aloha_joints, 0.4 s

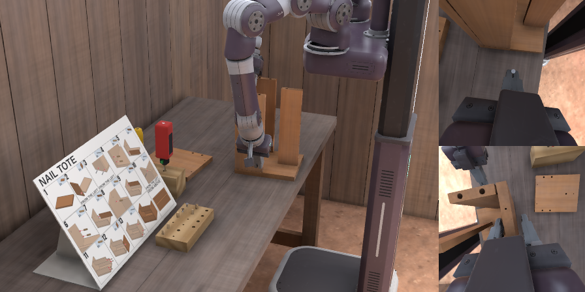R joints -46 44 19 102 -84 -19 39, 317 177 999, -2 43 -90, 100 6 0, 41. L joints 59 70 19 102 -135 -22 -16, 213 326 853, 0 -51 -86, -100 1 -1, 3. Torso joints 872. Base. Camera -264 1884 1663, 33 -85 -42, -93 -36 0
[1.026, 1.217, 0.337, 1.778, -2.352, -0.387, -0.282, 0.03, -0.799, 0.765, 0.324, 1.775, -1.464, -0.323, 0.675, 0.43, 0.872, 0.000, 0.000, 0.000]

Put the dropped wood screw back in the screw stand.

[1.027, 1.217, 0.336, 1.778, -2.353, -0.387, -0.282, 0.00, -0.748, 0.629, 0.143, 2.004, -1.774, -0.344, 0.950, 0.48, 0.872, 0.000, 0.000, 0.000]
